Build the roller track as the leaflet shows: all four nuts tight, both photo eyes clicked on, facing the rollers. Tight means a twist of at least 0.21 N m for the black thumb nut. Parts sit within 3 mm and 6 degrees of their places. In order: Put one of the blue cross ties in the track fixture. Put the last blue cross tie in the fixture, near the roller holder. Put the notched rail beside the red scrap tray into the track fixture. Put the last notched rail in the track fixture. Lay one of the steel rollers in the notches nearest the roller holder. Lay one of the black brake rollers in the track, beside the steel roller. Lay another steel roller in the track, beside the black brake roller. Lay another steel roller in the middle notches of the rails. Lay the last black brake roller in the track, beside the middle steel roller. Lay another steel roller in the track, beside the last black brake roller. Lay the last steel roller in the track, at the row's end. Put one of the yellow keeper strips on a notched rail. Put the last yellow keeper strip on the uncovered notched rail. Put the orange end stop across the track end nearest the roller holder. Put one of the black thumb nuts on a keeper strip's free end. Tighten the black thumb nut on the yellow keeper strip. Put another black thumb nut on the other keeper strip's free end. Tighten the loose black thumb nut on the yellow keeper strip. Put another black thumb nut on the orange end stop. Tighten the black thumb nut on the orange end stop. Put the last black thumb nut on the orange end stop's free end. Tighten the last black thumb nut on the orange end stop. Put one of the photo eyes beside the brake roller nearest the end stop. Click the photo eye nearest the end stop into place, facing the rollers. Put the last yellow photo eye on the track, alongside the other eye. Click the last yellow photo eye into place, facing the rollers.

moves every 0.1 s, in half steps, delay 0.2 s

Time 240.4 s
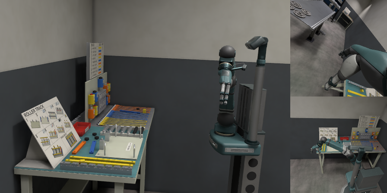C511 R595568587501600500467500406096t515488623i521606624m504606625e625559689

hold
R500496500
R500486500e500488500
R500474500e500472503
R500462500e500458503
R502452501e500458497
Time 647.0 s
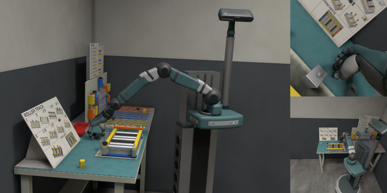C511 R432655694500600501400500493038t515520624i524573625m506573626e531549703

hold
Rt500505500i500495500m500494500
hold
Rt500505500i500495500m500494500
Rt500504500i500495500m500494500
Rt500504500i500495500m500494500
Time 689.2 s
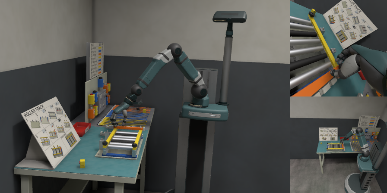C511 R466635700499600500408499462034t517524624i523571625m507575626e548520739

R460502537
R449500490500502500500i499494499m500499500
R465500457500496500500i500499499
R497500449500492500500
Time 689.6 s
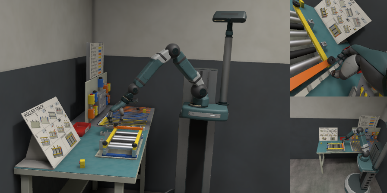C511 R458635710500600500405500468034t515523624i523571626m506570625e546521742

R518498448500488500500t502501500i500501500
R525498446500488500500t508504501
R542500464499492502500t511509500
R558502495t507511499
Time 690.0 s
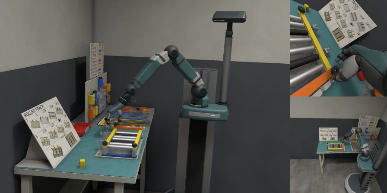C511 R458635700501600501407501462042t509514624i523571625m506571625e544524739

R539500534500504500500t501503500
R501498557500510500500t498500500
R473502568500514500500t498498500
R471504572500516497500
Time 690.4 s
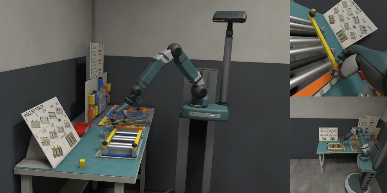C511 R466635701500600500408500462034t517524624i523571625m508575626e548521739

R460502537t499499500m499494498
R448500492501500498500i499494499m500499499
R465500457502494501500i500498500
R497500449500490500500
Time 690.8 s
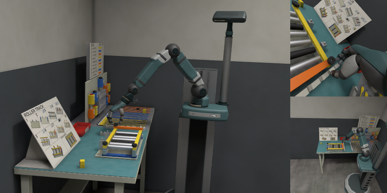C511 R458635710500600499405500469034t515523624i523572625m506570625e546521742

R520498447499490502500
R525498446499490502500t508504500
R542500464499492502500t511509500
R558502495t507510499
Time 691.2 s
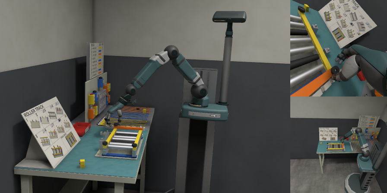C511 R458635700500600500407500463042t508514625i524571625m507571625e544524739

R538500533500504500500t501502500
R501498557500510500500t498500500
R475500570501514498500t498498500
R469502570501514498500
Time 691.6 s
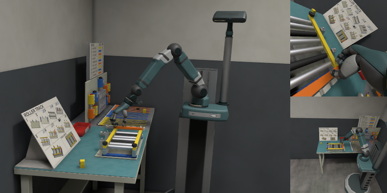C511 R466635701499600500408499462034t517524624i524570625m508574626e548521739

R460502537m499494499
R448502492500502500500i499494499m500499500
R465502457500494500500
R497500449500490500500i500500501
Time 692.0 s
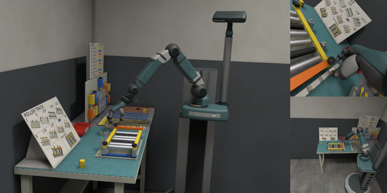C511 R458635710500600500405500468034t516522624i524571625m506570625e546521742

R520498447500490500500i500501500
R527498444499490502500t508504500
R543500463499492502500t510510500
R558500495t506510499
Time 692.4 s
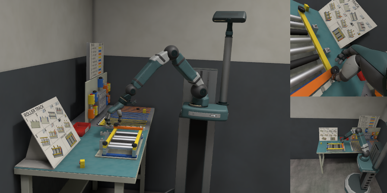C511 R458636700501600500407501463042t509514624i524571625m507571625e543524739

R537498534500504500500t501503500
R499500558500510500500t498499500
R475502570501514498500
R471504572500514497500m498494499
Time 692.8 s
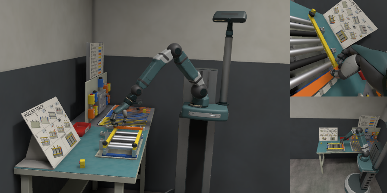C511 R465635701499600500408499462034t517524624i524571625m508574626e548521739

R460500534i499496500m498494499
R449500490500502500500i499494500m499498500
R465502457500494500500i500498500m501500500
R497502449500490500500m501501500
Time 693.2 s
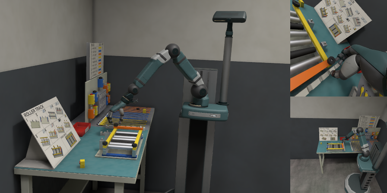C511 R458635709500600500405500469033t515523624i524572625m506570625e545521742

R520498447500488500500
R525498446499490502500t509504501i500501500
R542500464499492502500t511509500
R558500495t507510499
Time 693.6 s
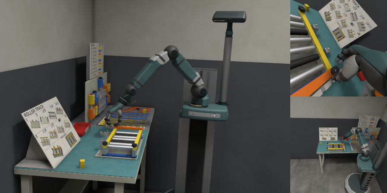C511 R458636700501600501407501462042t509514624i524570625m507571625e543524739

R537498534500504500500t501503500
R501500557500512500500t498500500
R475502570501514498500t498498500
R472504570501514498500m498493499
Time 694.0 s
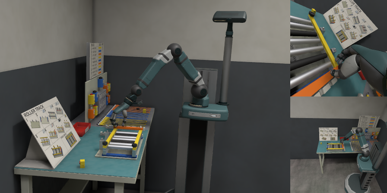C511 R465635701499600500408499462034t517524624i524571625m508575626e548521739

R458500536t499499500m498494499
R447500493i499494499m500499500
R458502479
R482502491500500500500i500499500
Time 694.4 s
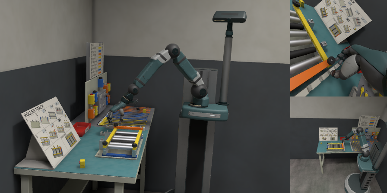C511 R458635710500600500405500469034t515522624i524572625m506570625e545522742

hold
hold
R507500478500494500500
R517500457500490500500
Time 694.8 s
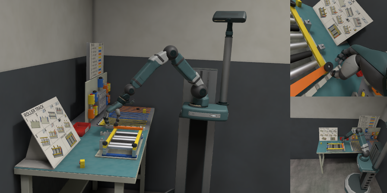C511 R454636708500600500405500468034t515522624i524571625m507571625e542524741

R522498443500488500500
R527498444500490500500t508503500
R542500464499492502500t512509500
R555502495t508510500
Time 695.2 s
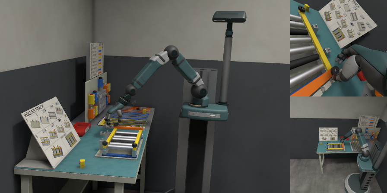C511 R458636700500600500407501462042t507514624i524570625m507571625e543524739

R537500534500504500500t501503500
R501498557500512500500t498500500
R476502568501514498500
R468502572501516498500m498494499
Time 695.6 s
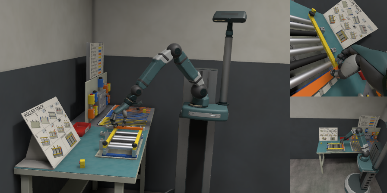C511 R466636701499600500408499461033t517524624i524570625m508574626e548521739

R458500540m498493498
R448500494500502500500i498494499m499498499
R467502458500494500500
R498502448500490500500i499500500
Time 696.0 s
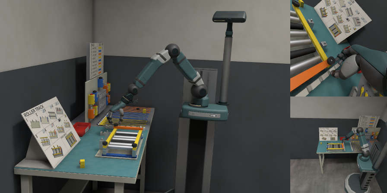C511 R458636710500600500405500469033t515523624i524571625m506570625e545522742

R520498447500490500500t501500500i500501500
R527498444500490500500t509502500
R545498459500492500500m500501500
R561498488499496502500t525509502
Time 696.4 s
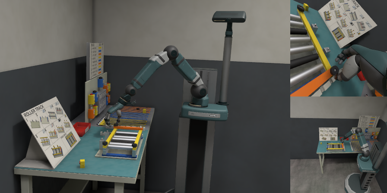C511 R457636701501600500407501463038t498518622i523571625m506570625e543524739

R538500533500504500500t509506500
R498500563500512500500t500501500
R474502571500516500500
R467502573501516498500t497499500m498494499
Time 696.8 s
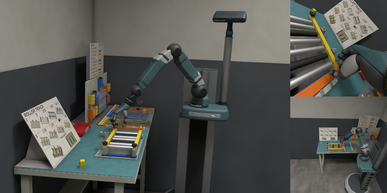C511 R466636700500600500408500461034t519524624i523571625m507573625e548521738

R456500542m499492499
R447500496500502500500i499494499m500498500
R467502458500494500500i500498500
R498500448500490500500m500501500
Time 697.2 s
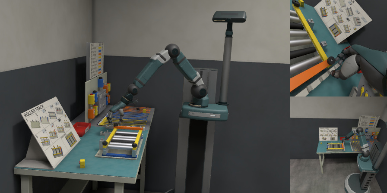C511 R458636710500600500405500469033t516523624i524572625m506570625e545522742

R520498447500488500500
R523498449499490502500t508503501
R521498483499498502500t515506501
R521498522499506502500t520509502
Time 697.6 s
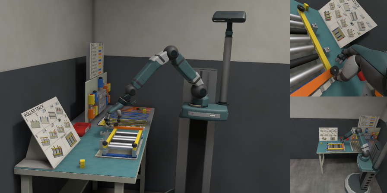C511 R457636701500600501407501462039t499517623i524571625m506571625e543525739

R511498534502502501500t515511499
R504500521506494502500t502502500
R499500504511484506500t498499500
R502500497514476508500
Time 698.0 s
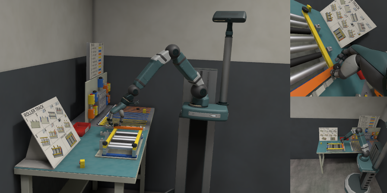C511 R461636703499600501408500462031t519525624i524571625m506571625e545522739

R502500497517472511500t497498500
R502500497517472511500
R504500495518472509500
R504500495517472511500
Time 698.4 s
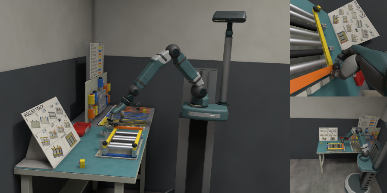C511 R460636703492599511415499447033t516523624i524571625m506571625e546522739

R502500497514478508500
R501500498509486505500
R501500498505492504500
hold
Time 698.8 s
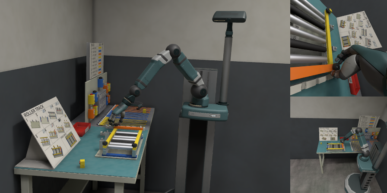C511 R461636703483597519425500434033t515523624i524571625m506571625e546522739

R500500500500500500500
R500500500
hold
Rt500505500i500495500m500496500
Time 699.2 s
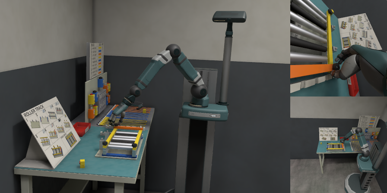C511 R461636703481596520427500432033t515523624i524571625m506571625e547522738

R502500501
Ri500495500m500496500
Rt500499500i500495500m500495500
Ri500495500
R499500502496504499500i500495500m500495500
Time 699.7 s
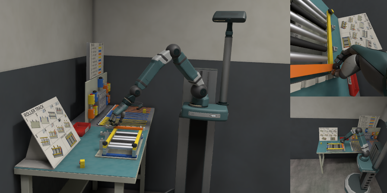C511 R461636703481596520427500432026t515526624i524566625m506567625e547522738

R499500502493512497500i500495500m500495500
R499500504487520494500t501508499i499497499m500497499
R499500504481526492500t502524493i498490496m499490495
R499500504479530491500t504537485i497483492m499484491
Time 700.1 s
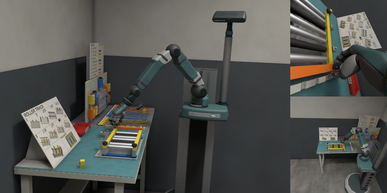C511 R461636703483597518424499435023t515525624i524561626m506563626e547522739

R498498506478532490500t505538482i497481491m499481490
R496498505476532491500t506539482i496480492m499479490
R496498505478532493500t507538482i495482492
R497498507478532493500m497478490
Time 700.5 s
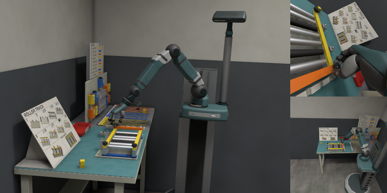C511 R461636703492599507413496451017t513529624i525558624m507563625e546522739

R497498507478532493500t510539482i497482492
R496498512476534491500
R496498512476532491500
R497498510478532493500t513538482i497480491m506482491
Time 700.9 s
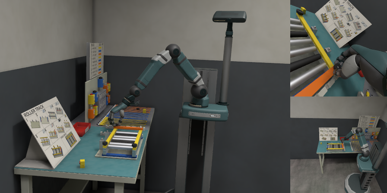C511 R461636702497600493404495472016t509530623i521558625m500562625e546522740

R497500510478530493500
R497500510482526493500
R498500509488518496500
R502500504494510498500i501476489
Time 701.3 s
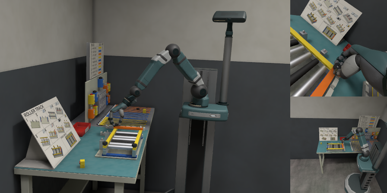C511 R460636703500597477400498494017t509529623i520560626m503562625e546522741

R502500501
hold
hold
Rt506521493i501486495m500491496
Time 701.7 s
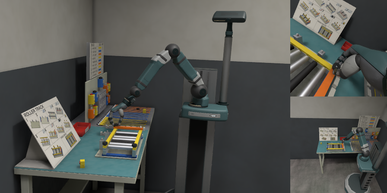C511 R460636704500596472400500502018t511529624i518562626m506561624e546522741

Rt499500500i499500500m500499500
Rt500498500i499502500m500502500
Rt500496500i499504500m500504500
R503500500500500500500t502492500i500509500m500510500
Rt503493500i501510499m500511500
Rt503497500i503506499m500506500
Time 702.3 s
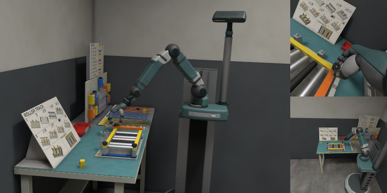C511 R460636704500596472400500502024t511526624i518565626m506564624e546522741

Ri503501500m501501501
R498500499502498501500t502502500i504499500
R498500499506494502500
R500500497510486503500
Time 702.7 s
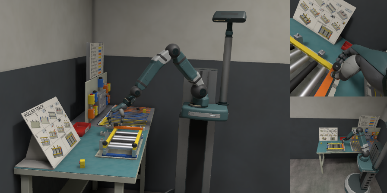C511 R460636704500596472400500502038t514520624i521573625m506573625e546521741

R502498497516478505500
R501498496522472507500
R501500496522468507500
R501500496524468509500
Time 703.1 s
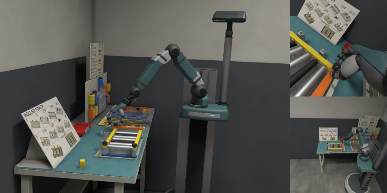C511 R460636703500598478400498493036t515522624i524572625m507572626e546522741

R502500494522468507500
R502498494522470507500
R502500494522470507500
R502500497521468509500
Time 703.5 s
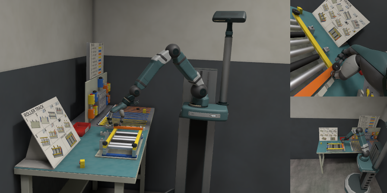C511 R460636703497600494405495470036t515522624i524572625m507572626e546522740

R504502495522468510500
R504500495521468509500
R504502495522470507500
R502500497519474508500
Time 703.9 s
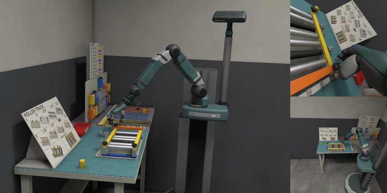C511 R461636703490599509414496449036t515522624i524572625m507572626e546522739

R502502497513480506500
R501500498507488503500
hold
hold
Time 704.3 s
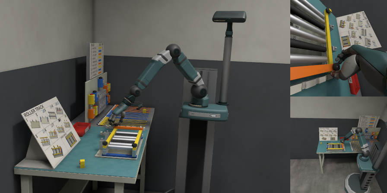C511 R461636703482597519425499434036t515522624i524572625m507572626e547522739

R500500500500500500500
hold
Rt500504500i500496500m500494500
hold
R502500501i500496500m500494499
Rt500503500i500496500m500494499
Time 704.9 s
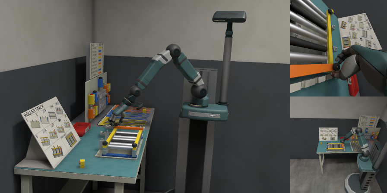C511 R461636703481596520427500432034t515522624i524571625m507571626e547522738

Rt500503500i500496500m500495500
Rt500503500i500496500m500501500
Rt500499500i500496500
Ri500496500
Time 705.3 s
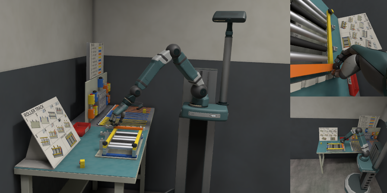C511 R461636703481596520427500432024t515526624i524566625m507564626e547522739

R500500500498502499500t500507499i500497499m499495499
R499500502494508498500t502523493i498490496m499488496
R499500502488516496500t502526492i498489496m499487495
R498498503485522493500t503527491i498488496m500488495
R496498502481528492500t503528489i498487495m500487494
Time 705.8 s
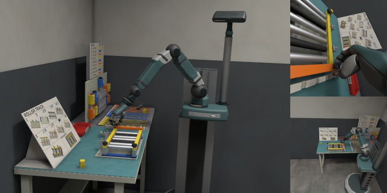C511 R461636703482597519425499434021t515528624i524563625m506564625e547522739

R495498503478532493500t504529489i498486495m499485494
R496498505476532491500t504533486i498484494m498483492
R496498505478532493500t506536483i497483493m498481491
R495498506476532491500t508539481i496483493m499479490
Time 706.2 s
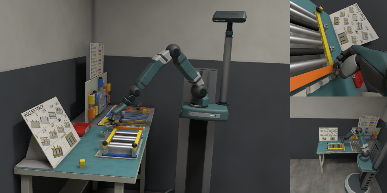C511 R461636703490599509414496449018t514529624i524561625m507564625e546522739

R495498506476532491500
R495498509476532491500i497483493
R494498511476532491500
R496498512476534491500
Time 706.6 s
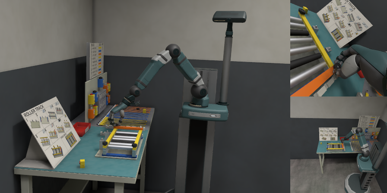C511 R461636702497600495405495469017t511530623i523559624m504564625e546522740

R496500512476532491500t513538481i498485493
R497500513479528494500
R498500512484522495500
R497500510490516497500t516538482m500476489
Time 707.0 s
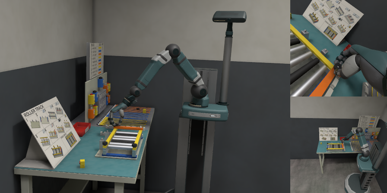C511 R461636702500598479400498491016t507530623i523557624m505565625e546522741

hold
hold
Rt512528489i496488495m502481492
Rt505510498i499496499m501494498
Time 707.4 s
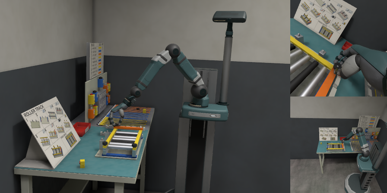C511 R461636703499596472400500501015t508531623i525558624m503565625e546522741

Rt500499500i500501500m500501500
Rt500497500i500503500m500503500
Rt500496500i500505500m499506500
Rt504491500i499511500m501509500
Rt506491501i499512500m503504500
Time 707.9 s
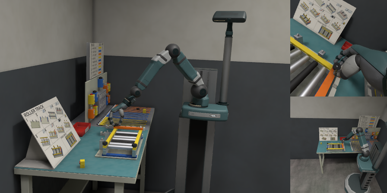C511 R460636703499596472400500502022t508528623i526562625m503566625e546522741

Rt505496501i499508500
Ri499502500
Rt502502500m501500500
hold
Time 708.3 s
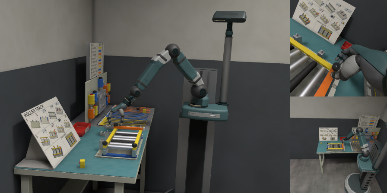C511 R460636704499596472400500502037t514520624i524573625m505572625e546522742

hold
R501500498504494501500
R501500498509488502500
R501500496515480504500
R501498496518474507500
R501498496521470509500
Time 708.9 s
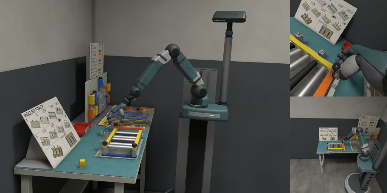C511 R460636704500597474400499498036t515521624i524572625m506572625e546522741

R501498496522470507500
R501500496522470507500
R502500494522470507500
R502500494522468507500
